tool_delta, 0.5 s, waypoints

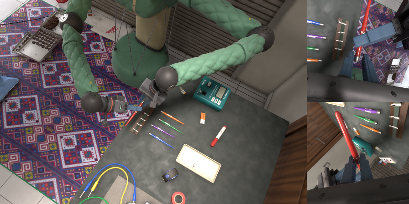R 9 933 422, 89 43 10, -43 78 44, 10. L 30 919 449, -39 92 -4, -82 -32 48, 19. Camera 1102, 7 90 44, 100 -8 0

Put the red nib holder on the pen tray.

R501500500500500500518 L500499500500500500481
